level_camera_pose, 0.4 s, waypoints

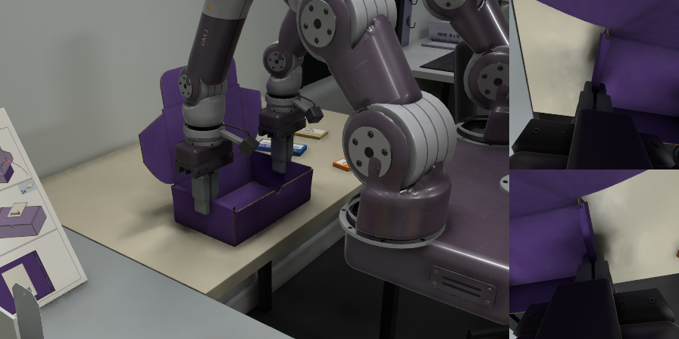R 49 482 1117, -1 100 2, 63 -1 77, 9. L -94 482 944, -3 100 1, 64 1 77, 9. Base. Camera 543, -1 40 92, 100 1 0
R512620529499600502563499577009 L477620486497600501564501577009 B500500500

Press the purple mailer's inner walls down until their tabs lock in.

R513623530500600501564499577007 L476623485498600501564501577008 B499499500
